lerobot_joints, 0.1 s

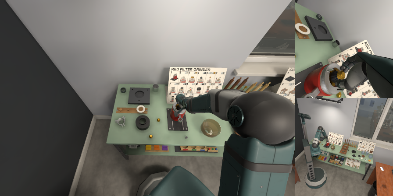R joints -47 37 114 -13 -21, 444 418 163, 24 -6 -97, 45 89 6, 31, tips 15 24 125, 24 70 125, 7 70 125. Torso joints 719. Base. Head 49 54. Camera -13 229 861, 38 44 -81, 76 -65 0
{"j1.pos": -47.2, "j2.pos": 36.5, "j3.pos": 114.2, "j4.pos": -13.0, "j5.pos": -20.6, "grip.pos": 33, "thumb_x.pos": 14.7, "thumb_y.pos": 23.6, "thumb_z.pos": 124.7, "index_x.pos": 23.8, "index_y.pos": 69.9, "index_z.pos": 125.1, "middle_x.pos": 6.9, "middle_y.pos": 69.9, "middle_z.pos": 125.4, "t1.pos": 719.2, "forward.pos": 0.0, "left.pos": 0.0, "turn_left.pos": 0.0, "pan.pos": 49.4, "tilt.pos": 54.4}

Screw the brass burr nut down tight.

{"j1.pos": -48.0, "j2.pos": 36.4, "j3.pos": 114.1, "j4.pos": -12.6, "j5.pos": -32.1, "grip.pos": 26, "thumb_x.pos": 14.8, "thumb_y.pos": 29.6, "thumb_z.pos": 124.7, "index_x.pos": 23.8, "index_y.pos": 65.9, "index_z.pos": 126.0, "middle_x.pos": 5.9, "middle_y.pos": 64.9, "middle_z.pos": 125.4, "t1.pos": 719.2, "forward.pos": 0.0, "left.pos": 0.0, "turn_left.pos": 0.0, "pan.pos": 49.4, "tilt.pos": 54.4}
